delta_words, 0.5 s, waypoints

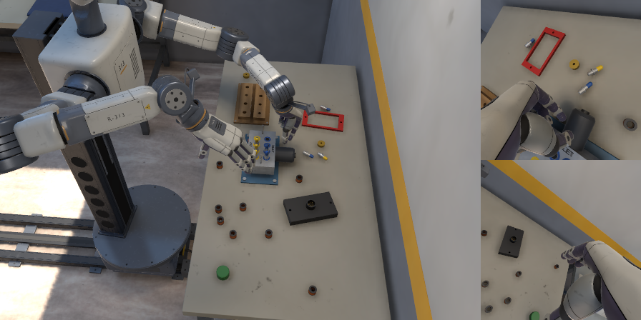R -33 772 640, 0 100 0, 99 0 -17, 96, tips 15 -12 123, 21 106 124, 4 106 125, -13 107 122, -28 104 102. L 159 1041 948, -14 94 -30, -58 -33 -74, 7, tips 15 -31 124, 16 -62 126, 7 -43 74, -10 -40 66, -21 -39 60. Base. Camera 1144, 0 77 63, 100 0 0

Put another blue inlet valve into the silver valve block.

R right 0 tipaway 0 L right 57 down 31 away 13 tipaway 12 ccw 10 tipright 14 close 1t500500500i499500500m500500500r500500500l500500499 B500500500
